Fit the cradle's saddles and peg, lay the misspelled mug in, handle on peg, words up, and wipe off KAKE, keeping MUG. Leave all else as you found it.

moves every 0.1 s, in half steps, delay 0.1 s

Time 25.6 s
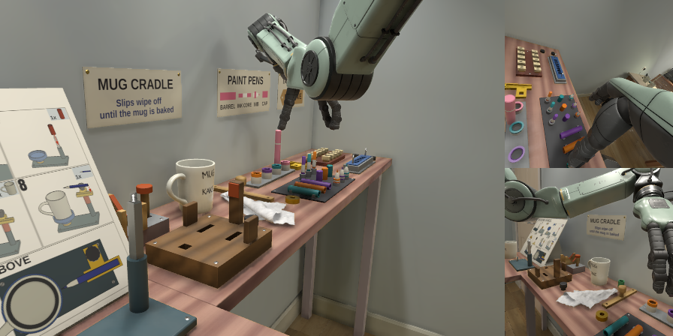C514 R538528505503600506598496521115t519487648i527625649m505626650r484626645e534495412

hold
B499500502
B496500508
B493500517
B489500526
R499498498 B486500534
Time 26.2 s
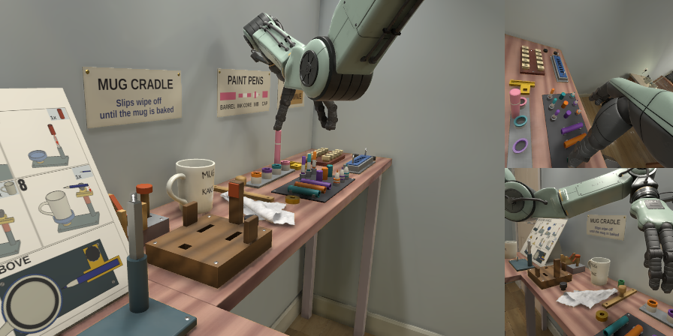C514 R532528502502600506597496526115t519487648i527625649m505626650r484626645e533495409

R498498499 B483499541
B480499547
R499500498 B477499552
R501500498 B475499557
B474498561
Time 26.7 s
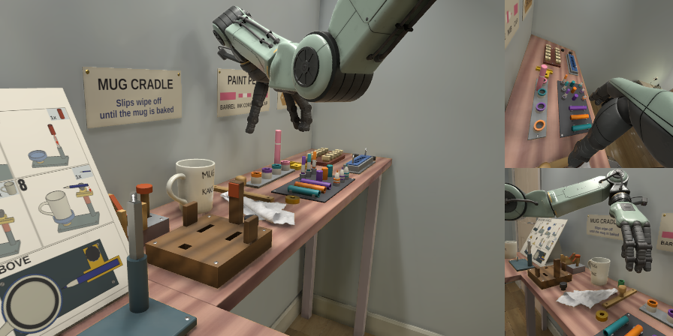C514 R511528485501600507590496543115t519487648i527625649m505626650r484626645e529495394

B473498564
R498500499 B472498564
B472498565
B472498565
B472498563
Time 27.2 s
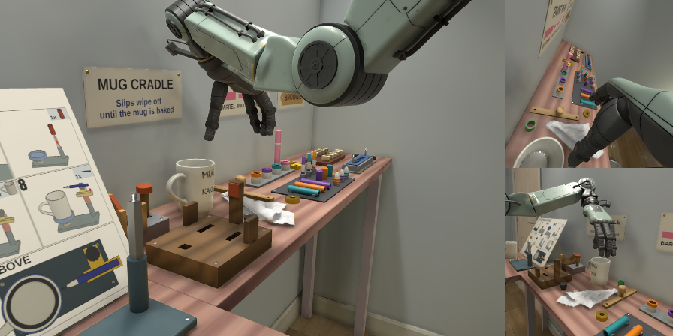C514 R487528456499600507577496564115t519487648i527625649m505626650r484626645e528495373

B473498560
B476498556
R501500502 B478499552
B480499546
B482499541
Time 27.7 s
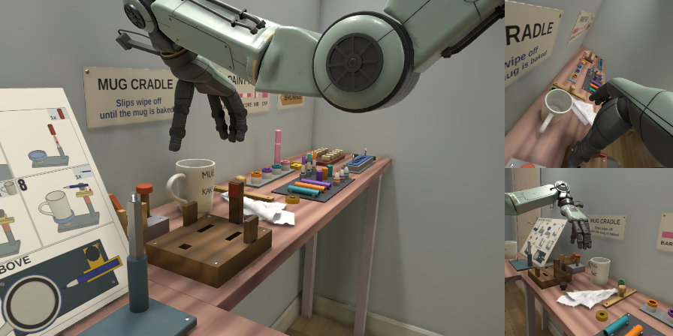C514 R475528429498600507561496579115t519487648i527625649m505626650r484626645e532495355

B485499535
B489499527
R501500502 B492499518
B496499510
R501502504
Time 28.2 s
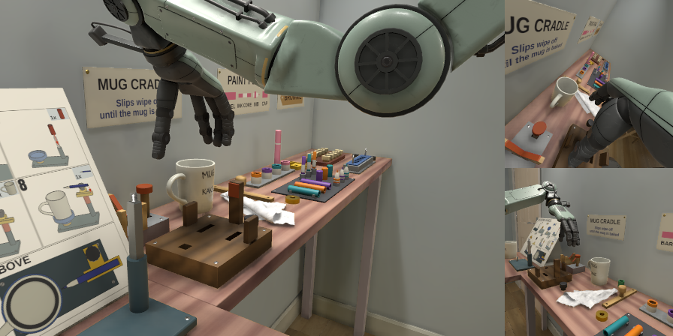C514 R471528416497600506554496584115t519487648i527625649m505626650r484626645e535495348

hold
hold
hold
hold
hold
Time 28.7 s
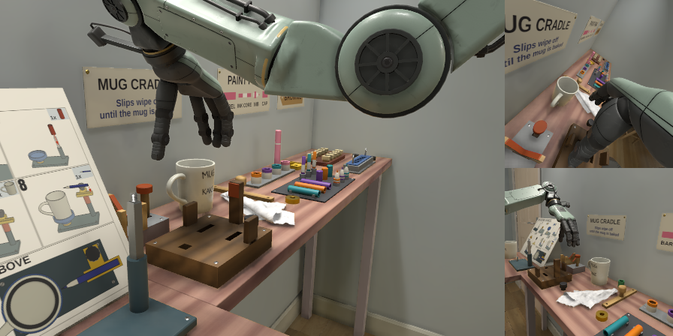C514 R471528416497600506554496584115t519487648i527625649m505626650r484626645e534495348

B500500500
R500502500
Re502490499
Re503482497
Re505476497
Re505472497
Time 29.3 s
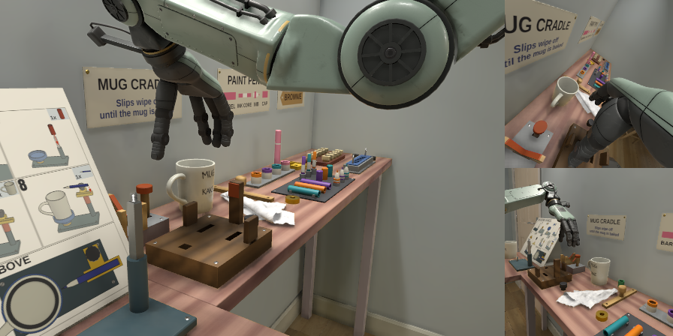C514 R471528417497600506554496584115t519487648i527625649m505626650r484626645e535492348

Re505470497
Re505470497
Re505472497
Re504476499
R500498500e504482499
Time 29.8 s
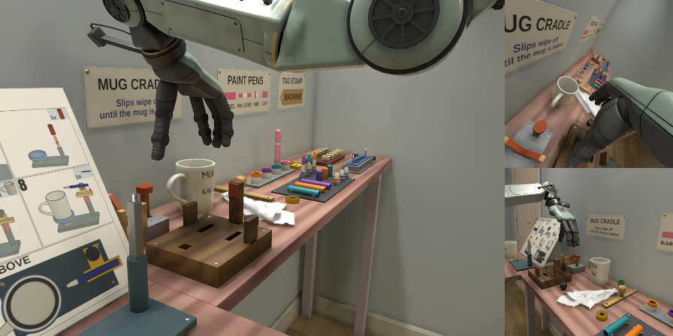C514 R471529417497600506554496584115t519487648i527625649m505626650r484626645e536483347

Re502490499
hold
hold
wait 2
Ri499500500m500496500
Ri497500500m500472496r500482501
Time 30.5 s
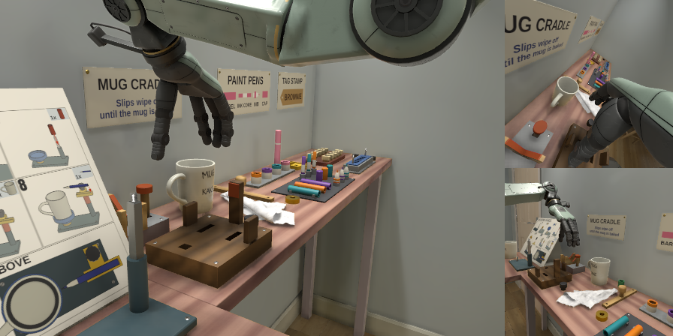C514 R471528417497600506554496584115t519487648i527625649m505625650r484626645e537482347

Ri494500500m501440475r500449490
Ri494500499m502439453r502427457
Rm502461450r503444438
Rm502485469r503476447
Ri499504499
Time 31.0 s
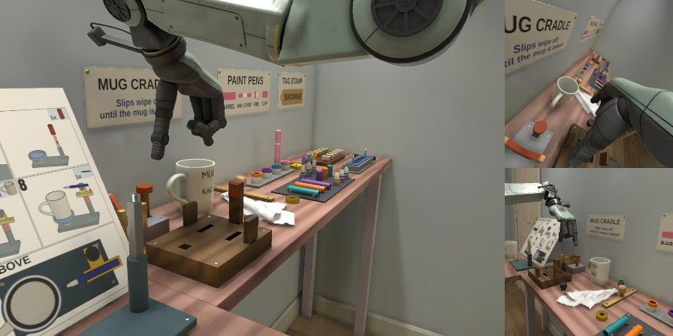C514 R471528417497600506554496584082t519487647i520620650m507555597r486548588e537482347

Rm501498493
Rt500501500i499500500m500499495r500500498
R499500498500496500500t500504501
R498502499500492500500
R493504498500486500500
